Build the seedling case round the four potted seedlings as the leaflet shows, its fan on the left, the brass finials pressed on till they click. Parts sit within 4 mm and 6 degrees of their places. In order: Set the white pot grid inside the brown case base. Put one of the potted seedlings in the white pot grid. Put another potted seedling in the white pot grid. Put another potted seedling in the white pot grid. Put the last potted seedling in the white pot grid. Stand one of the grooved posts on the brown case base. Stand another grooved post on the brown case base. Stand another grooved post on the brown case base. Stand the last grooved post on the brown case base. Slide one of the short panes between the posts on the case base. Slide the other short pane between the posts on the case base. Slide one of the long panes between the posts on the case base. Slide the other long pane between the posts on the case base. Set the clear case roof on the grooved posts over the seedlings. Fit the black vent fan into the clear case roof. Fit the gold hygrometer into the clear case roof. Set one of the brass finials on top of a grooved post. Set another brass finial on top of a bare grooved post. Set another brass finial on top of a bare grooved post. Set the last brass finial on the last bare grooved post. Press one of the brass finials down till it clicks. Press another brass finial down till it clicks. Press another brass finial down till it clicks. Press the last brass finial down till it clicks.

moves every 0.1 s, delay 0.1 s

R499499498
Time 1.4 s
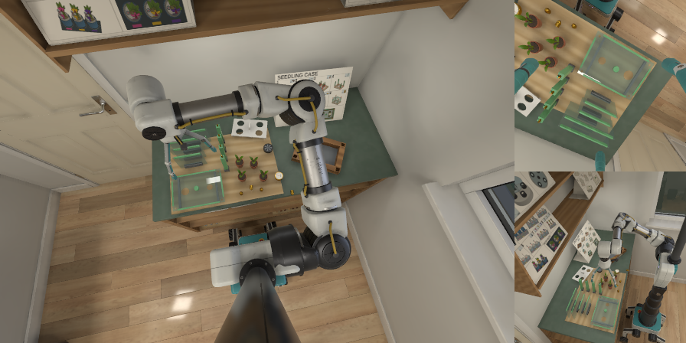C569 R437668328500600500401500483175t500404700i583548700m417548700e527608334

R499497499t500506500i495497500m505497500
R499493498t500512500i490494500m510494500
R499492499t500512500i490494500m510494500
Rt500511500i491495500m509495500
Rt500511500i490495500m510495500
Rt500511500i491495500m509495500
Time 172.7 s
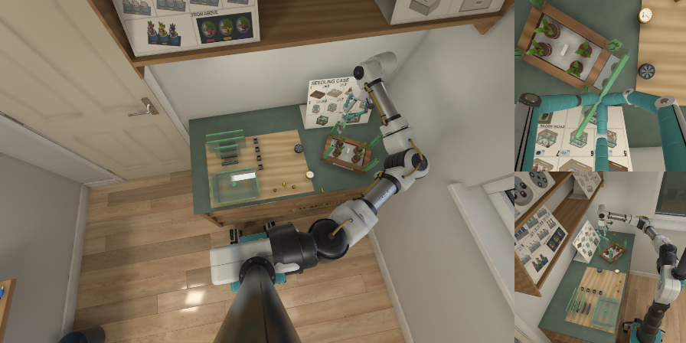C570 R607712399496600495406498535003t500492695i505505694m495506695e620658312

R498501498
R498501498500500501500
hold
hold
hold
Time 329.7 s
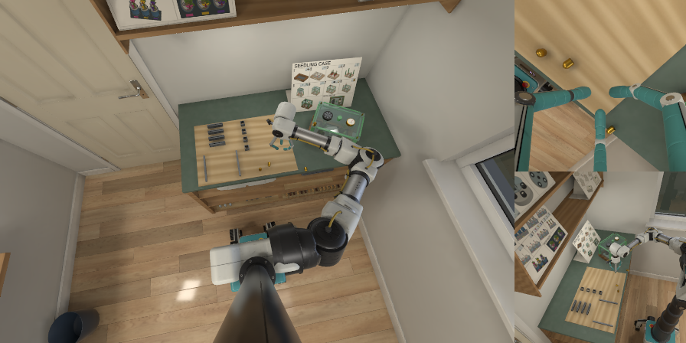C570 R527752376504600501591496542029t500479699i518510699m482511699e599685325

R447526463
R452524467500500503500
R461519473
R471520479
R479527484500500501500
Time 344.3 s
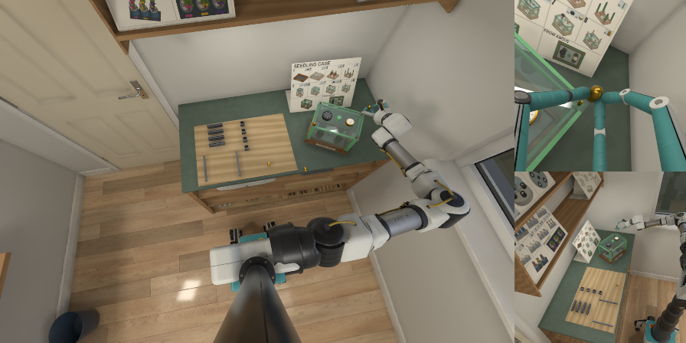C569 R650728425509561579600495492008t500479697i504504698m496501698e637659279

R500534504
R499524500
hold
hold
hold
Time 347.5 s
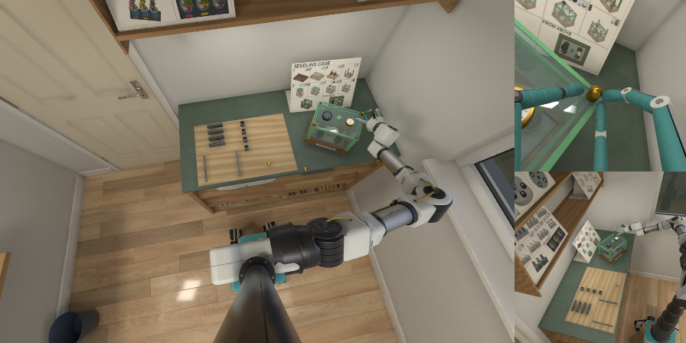C569 R649743426508558581600498492020t500470697i508505699m492506700e635666282

Rm496499501
Rm496497501
Rm496496500
hold
Rm496496500
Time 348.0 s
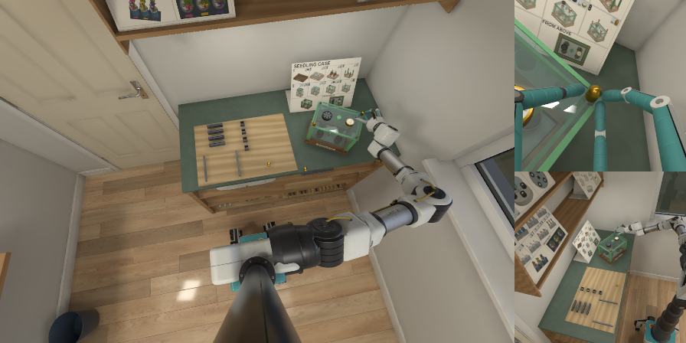C569 R649743426508558581600497491019t500470697i508505699m493504699e635666282

hold
Rm496498501
Rm496499501
Rm496500502e499508500
Rm496501502e499511499
Rm496501502e499513499
Re498513498
Re498514498
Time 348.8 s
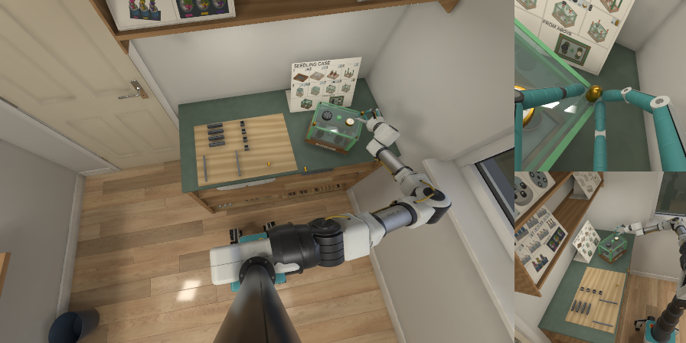C569 R649743427508558581600498492019t500470697i508505699m493504700e635667282

Rm495501501e498515498
Rm495500500e498517497
Re497520496
Rm495500500e497520497
R499499498e495524495
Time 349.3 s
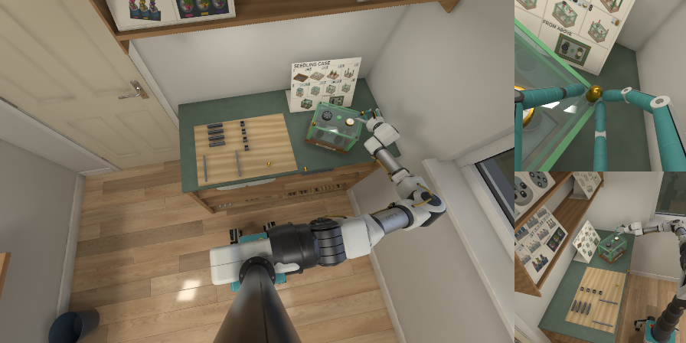C569 R649743427508558581600498492020t500470697i508505699m492505699e635674280

Rm496499501e494526496
Rm496499503e493529496
Rm498497502e491532496
Rm499497502e488536497
Re486538498
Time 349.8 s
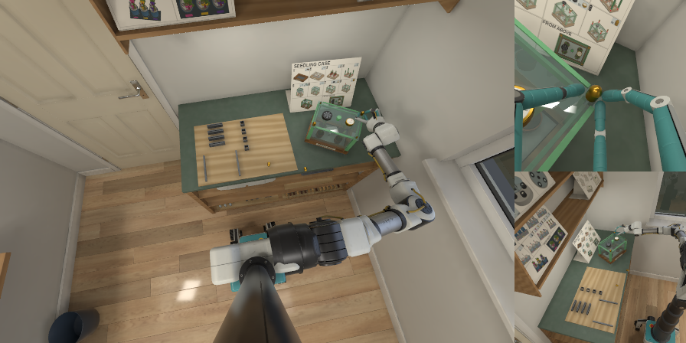C569 R649743427508558581600498492019t500470697i508505699m493504700e633682278

R501494491m497498501e492525492
R503487481m496500501e502505484
R504479469m495501500e510491471
R504471460500500500500m498503499e513485463
R498473460499499500500t500498501m501502499e510490464
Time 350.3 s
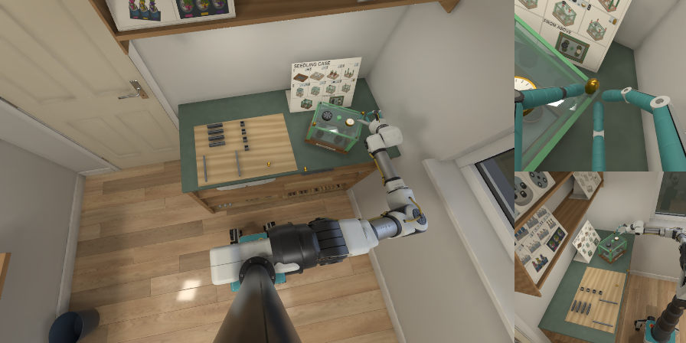C569 R651740420508558581600498492021t500470697i508505699m490503701e631690272

R490480465t500496501m503501499e506497469
R478487469498499500500t500496502
R469492469497499500500t500497501
R460495465496498500500
R453498460495497500500
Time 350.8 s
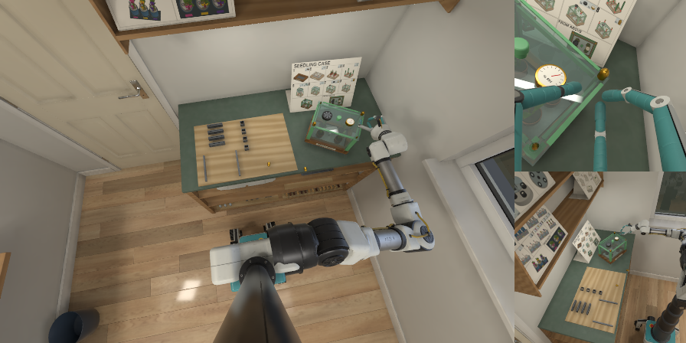C569 R644734407507560579600498493023t500465699i508505699m492505699e633690258

R448502457494497500500e494512468
R446505455494496500500e493511468
R445508455494496500500e493510469
R446512455494496501500e492511470
R447516456494496501500e491511472
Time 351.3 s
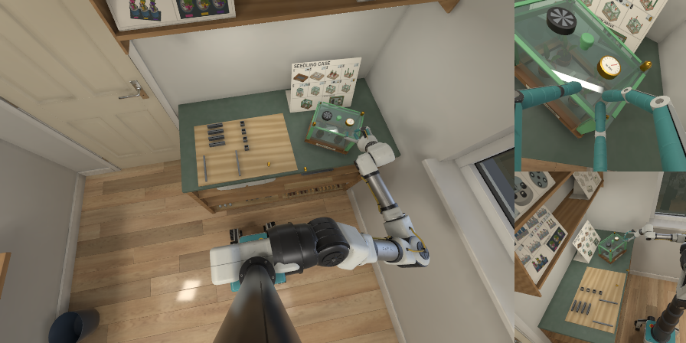C569 R622737388503567574600497498023t500465699i508505699m492505699e630697244

R447520457494496501500e490511473
R448524458494496501500e489511475
R449527459494496500500e489511476
R450531460494497500500e488511477
R451534461494496501500
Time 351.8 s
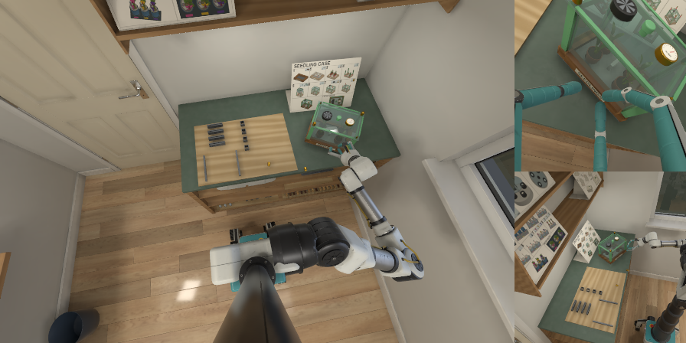C569 R603746373500572569600498503023t500465699i508505699m492505699e627701235

R453537462494496501500
R454540463494496501500
R455542464494496501500e484515482
R456543466494496501500e483515483
R462543475e483517489
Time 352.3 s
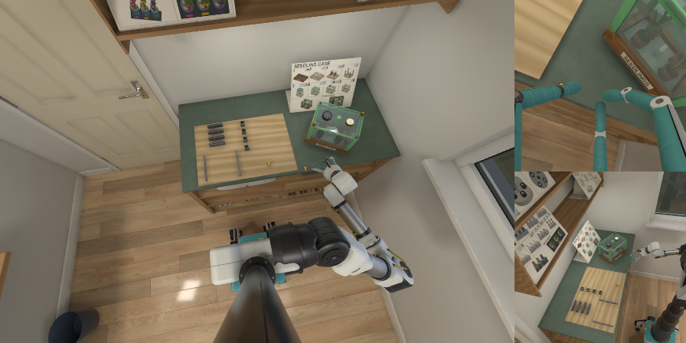C569 R585762358496577563600499508023t500465699i508505699m492505699e620708227

R469544488497498501500
R479541502
R487535512499499500500
R493524513
hold
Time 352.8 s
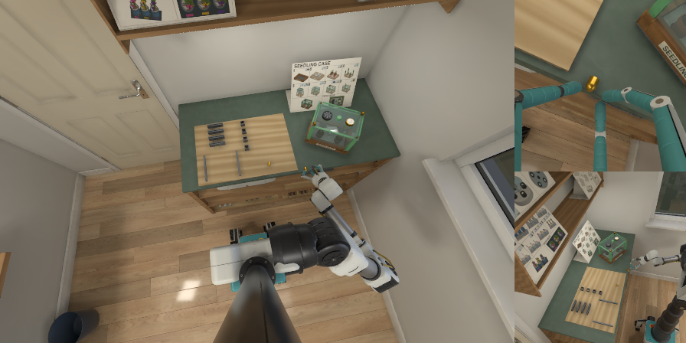C569 R575779356494580560599500510023t500465699i508505699m492505699e612718227

hold
hold
R499500500
hold
R499502502
R498508507500499500500
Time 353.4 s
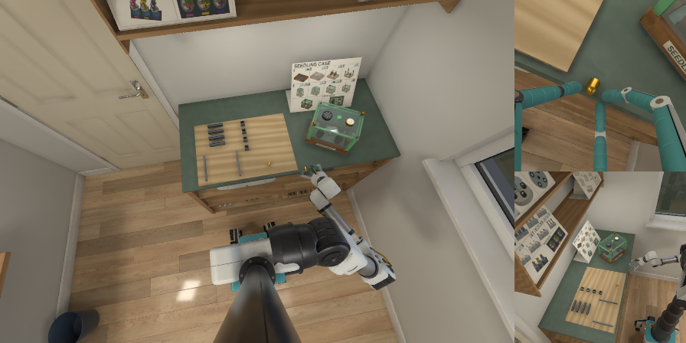C569 R575781357494580560599500510023t500465699i508505699m492505699e612718228

R497515511e500504513
R497519514e499506515
R498517513e498506513
R498511508e498504508
Re499501504
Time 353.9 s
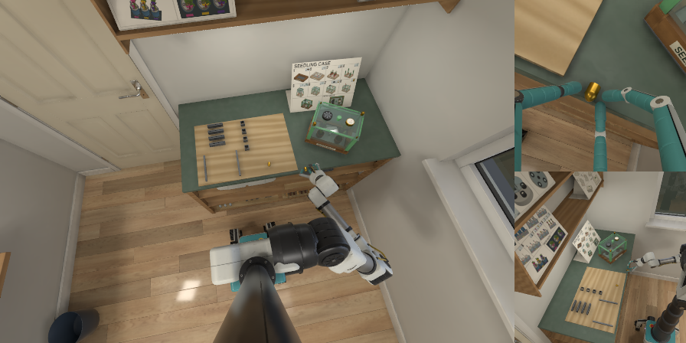C569 R575787361493580560599500511023t500465699i508505699m492505699e611721233

hold
Rm500499501
Rm499499501
hold
Rm497499501
Rt500507501i488493495m498500501
Rt500511499m498500500
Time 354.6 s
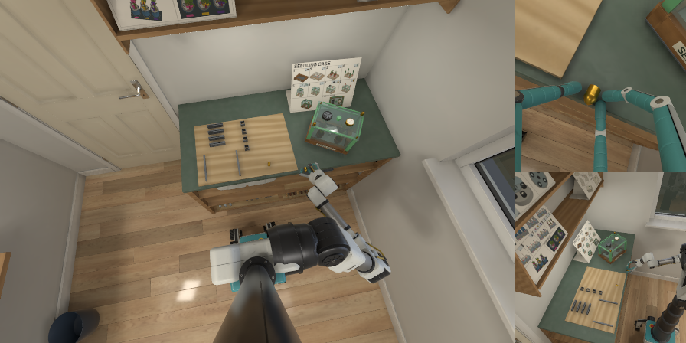C569 R575788362493580560599500511019t500466699i506503698m494504699e611722233

Rt500515497i488493494m499500500
Rt500515496i488494494m501499500
Rt500514496i488493494m512493495
Rt500514496
Rt500514496
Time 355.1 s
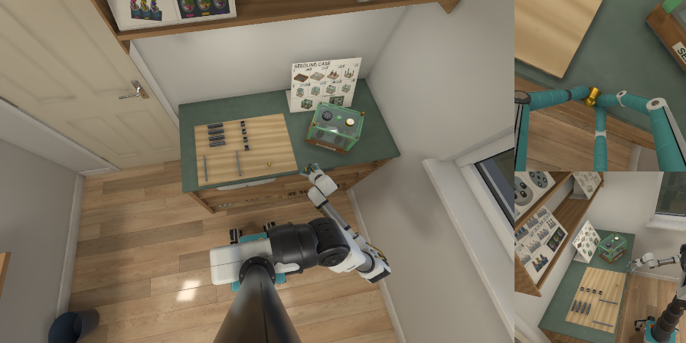C569 R575788362493580560599500511009t500477698i500501696m493505700e611722233

hold
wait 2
R499497505
R499494512
R500492521
R500491527
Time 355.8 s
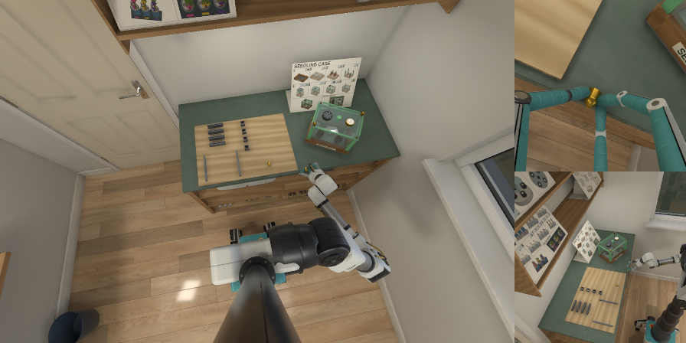C569 R574787364493580560599500511009t500478697i500502696m493505700e611722236

R500493524
R500495516
hold
hold
hold
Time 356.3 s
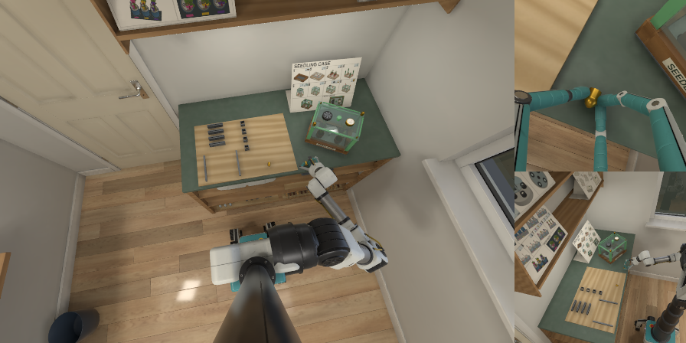C569 R575785371493580560599500511009t500478697i500502696m493505700e611723242

R498491508
R495481518
R490467530500498497500
R485457538500496494500
R482452541500492486500e507491561
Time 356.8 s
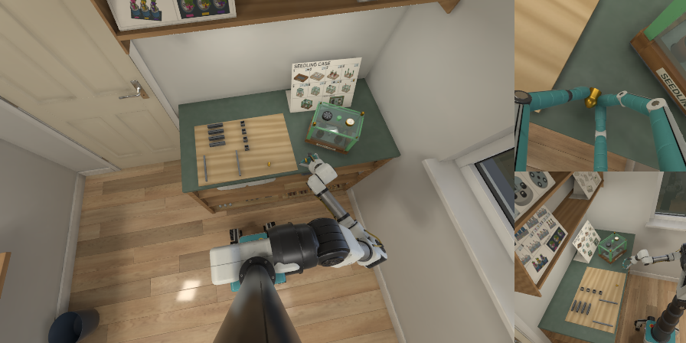C569 R574781376494580560599499512009t500478697i500502696m493505700e611723247

R481453540499487479500
R482456537498484474500
R484459534497482472500
R484461531496481471500
R485462530495481471500
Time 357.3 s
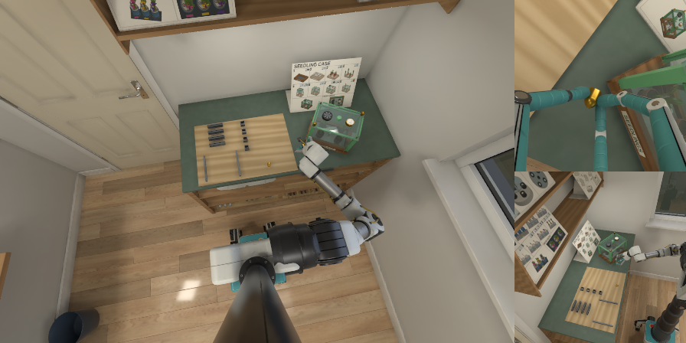C569 R567764391505581559592473528009t500478697i500502696m493505700e612720273

R484462530494481471500
R485462530493481471500
R488462531492481471500
R493462532491482472500
R500464533489482472500
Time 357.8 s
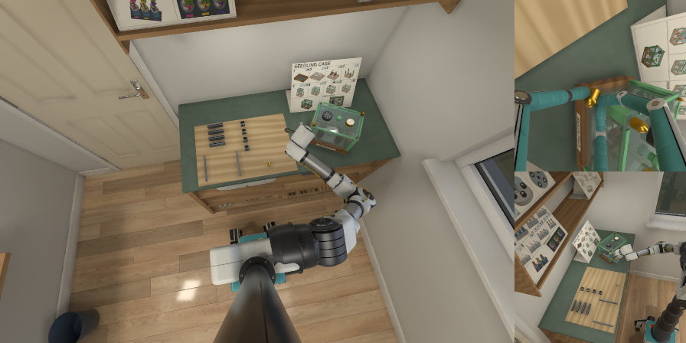C569 R563749403523580556564444553009t500478697i500502696m493505700e605714297

R508467533488482472500
R513470533487482473500
R517472534486482473500
R520474535485483474500
R520477536484483474500
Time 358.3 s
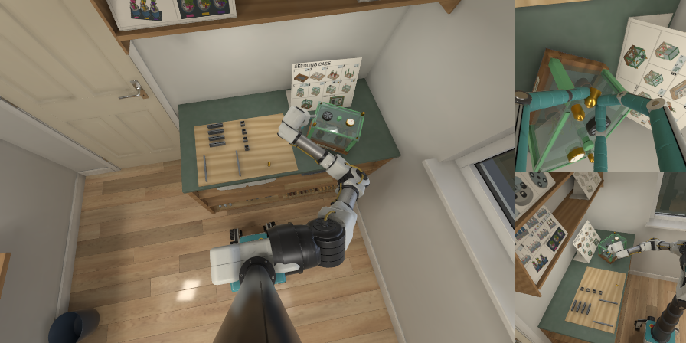C569 R567737417540576551524438574009t500478697i500502696m493505700e598704315

R521480537483483474500e485469531
R521482538482484474500e482469530
R523485539481484475500
R523488539480485476500
R523491540480485477500
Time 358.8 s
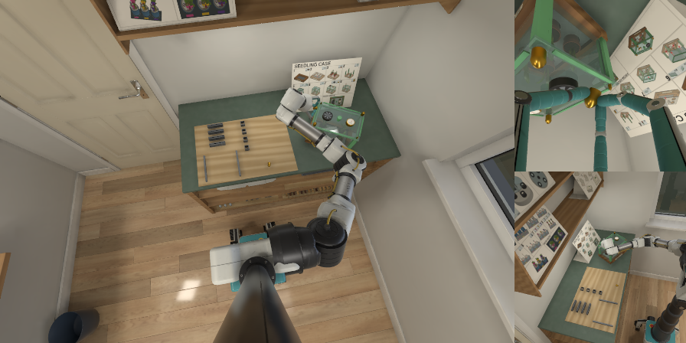C570 R578729433557570543482459590009t500478697i500502696m493505700e588690330

R523493539480486478500
R521496535483489482500
R518499529486491485500
R513510520490494489500
R508522512493495492500
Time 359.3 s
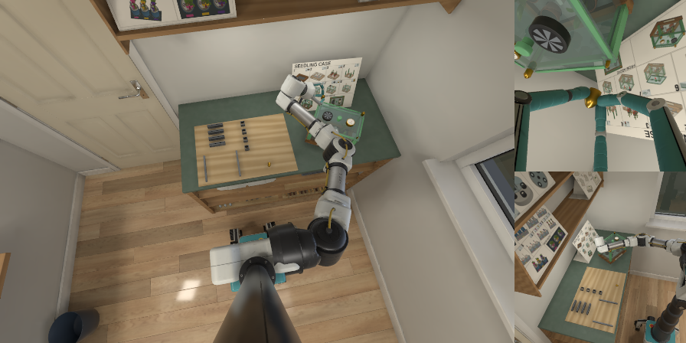C570 R588728448569563536461490591009t500478697i500502696m493505700e575683338

R503530506496497495500
R501532502
R500523499499499499500
hold
hold
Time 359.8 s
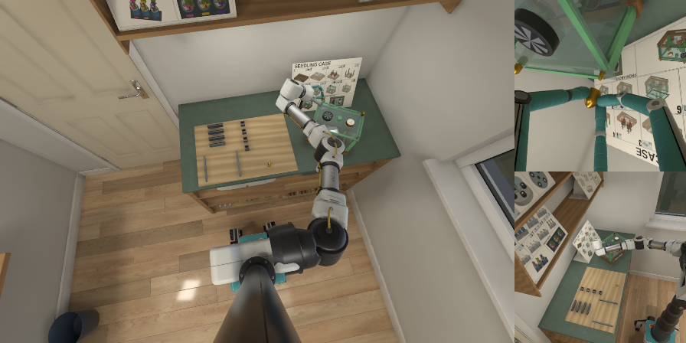C570 R590738450571561535457497590009t500478697i500502696m493505700e570687338

R499500498
hold
hold
R499498498
hold
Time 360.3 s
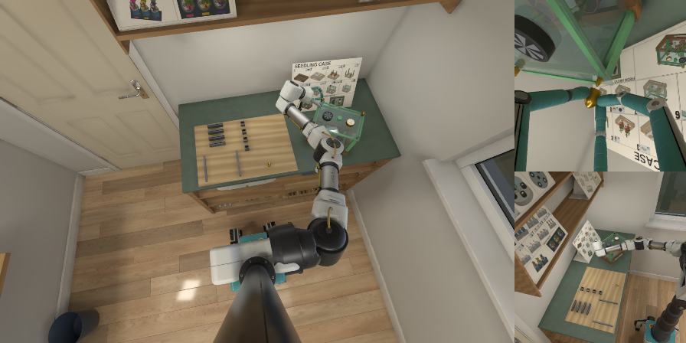C570 R590739450571561535457498590009t500478697i500502696m493505700e570687338

hold
R499498497
R499497497
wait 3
R499499498
R500500498
R500502498
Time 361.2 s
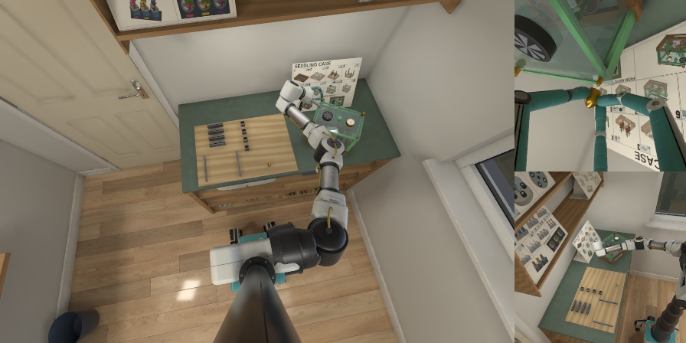C570 R590739450571561535457498590009t500478697i500502696m493505700e570687338

hold
R499501498
R499501498
R499503498
R499504498
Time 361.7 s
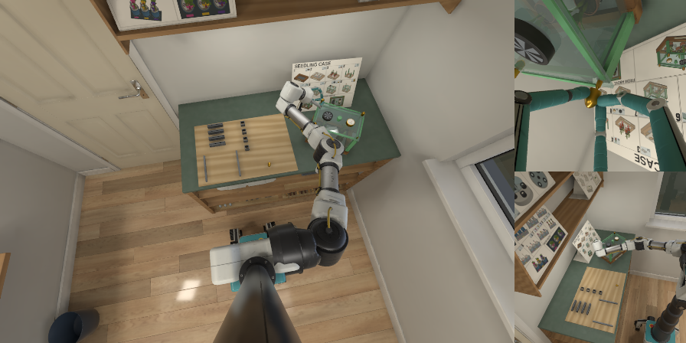C570 R590741450571561535457498590009t500478697i500502696m493505700e570688338

R499505498
R499505499
R499505498
hold
R499501498
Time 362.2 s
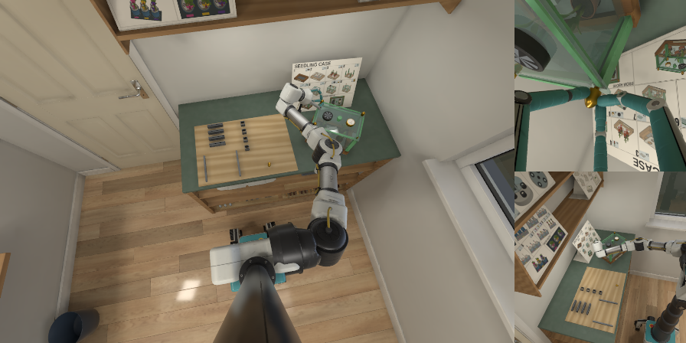C570 R590743450571561535457498590009t500478697i500502696m493505700e569688338

hold
hold
hold
Rt500495498i505501502m500499500
Ri507502503
Rt500494499i510503504
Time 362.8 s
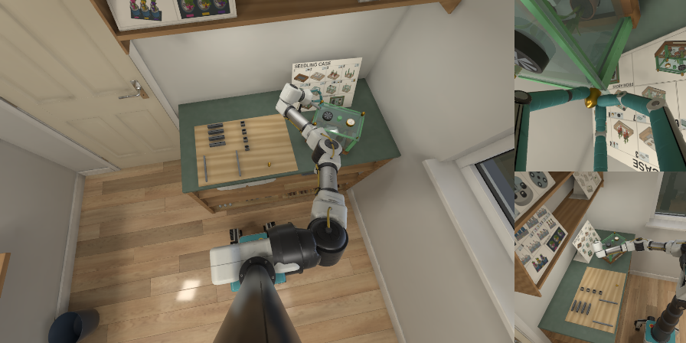C570 R590744450571561535457498590011t500476696i502502697m492505700e568689338

Rt500491501i505502502
R500499498t500494502i507503503
Rt500498502i508504503
Ri510505504
Ri512506504
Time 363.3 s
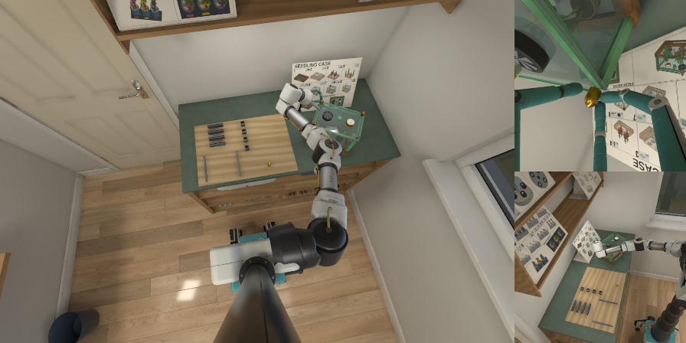C570 R590743450571561535457497590019t500467698i505504699m492504700e569689338

Ri513505504
Ri513504503
Ri513502503
Ri513501503
Ri513500503
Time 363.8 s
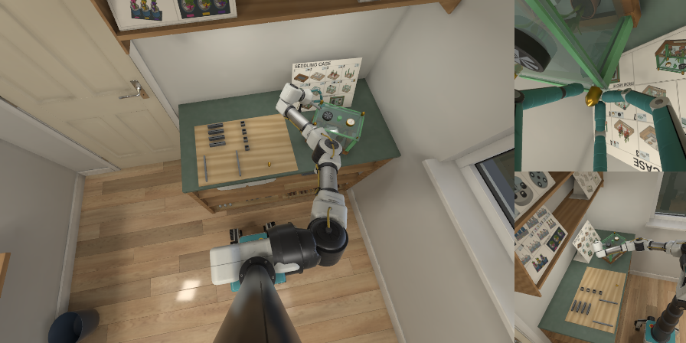C569 R590743451571561535457497590020t500468698i507505700m493504700e569689339

hold
Ri513500503
Ri512500503
R493497497
R484490496
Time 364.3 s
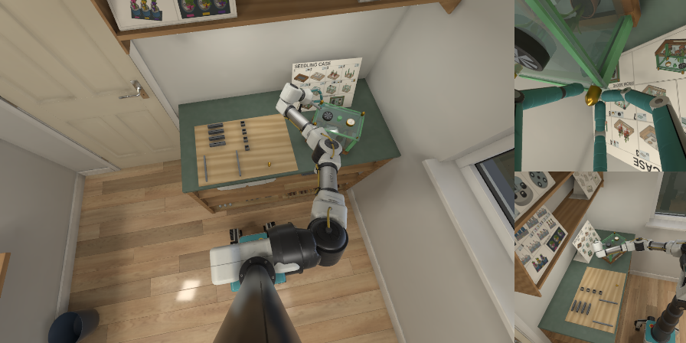C569 R590743451571561535457497590020t500468698i508504700m493504700e569689339

R471482493e495493504
R460474490499499500500i505501501
R459475485499498501500t500499501i493501498
R465484480499497501500t500497501i490500498
R471498472497494502500
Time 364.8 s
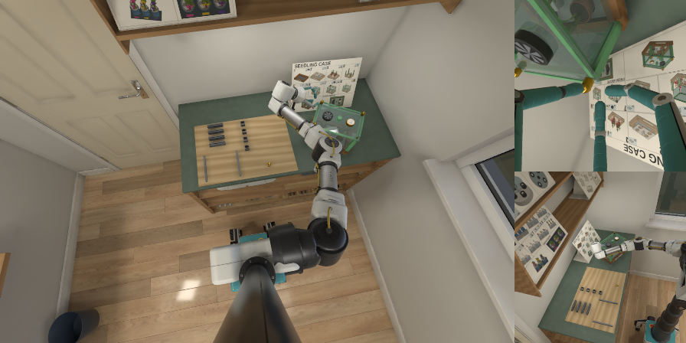C570 R578736447570562536456498590025t500467699i514505701m493504700e568687339

R473507464496491502500i496499499
R471512455494487503500t500499500
R467515447493484504500e540514478
R465517442492482505500e540513476
R463519439492481505500i499500500e538512475
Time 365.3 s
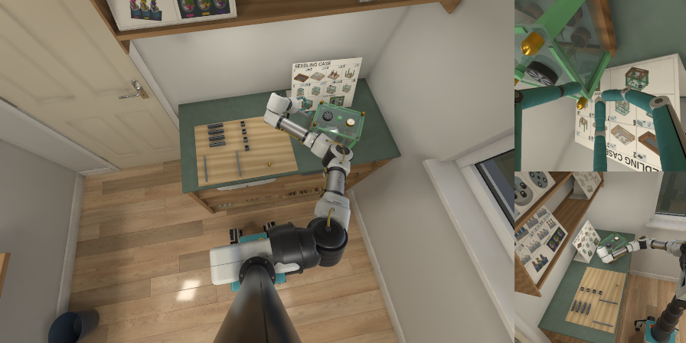C570 R566740432561567542442501582023t500465699i508504700m493504700e580691333

R463520438492480505500
R462520438493480504500
R463520439493480504500
R462520439494479504500
R462520440495479504500
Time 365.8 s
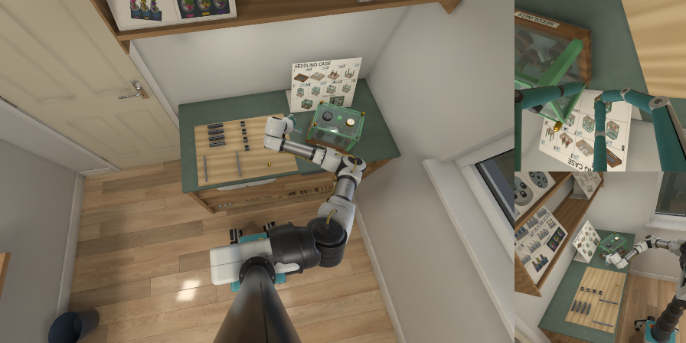C569 R550749409544574550422504562022t500465699i507504700m493504700e593696324

R462520439495479503500e521507479
R463520440496479503500
R463520440497478503500
R463521439497478503500
R462521439498478503500
